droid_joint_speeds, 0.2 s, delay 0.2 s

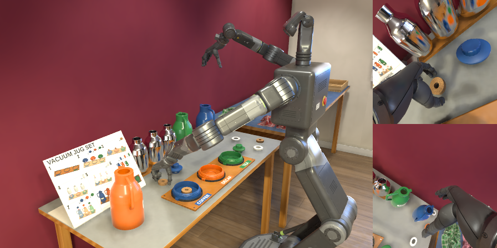R joints 103 35 -71 82 -110 91 -137, 575 -188 522, 0 0 -100, 100 0 0, 96, tips 15 -12 123, 21 106 124, 4 106 125, -13 107 122, -28 104 102. L joints 52 51 -86 74 39 -29 51, 529 350 18, 0 0 -100, -100 1 0, 65, tips 15 -7 124, 24 -87 125, 6 -87 125, -10 -41 66, -21 -39 60. Torso joints 368. Base. Camera -417 1425 811, 56 -76 -33, -81 -59 -2

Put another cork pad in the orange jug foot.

[0.00, 0.00, 0.00, 0.00, 0.00, 0.00, 0.00, 0.00, 0.000, 0.000, 0.000, 0.000, 0.000, 0.000, 0.000, 0.000, 0.000, 0.000, 0.000, 0.000, 0.000, 0.000, 0.000, 0.00, 0.00, 0.00, 0.00, 0.00, 0.00, 0.00, 0.50, 0.001, -0.016, 0.000, 0.000, 0.021, 0.000, 0.000, 0.021, 0.000, 0.000, 0.000, 0.000, 0.000, 0.000, 0.000, 0.000, 0.000, 0.000, 0.00]
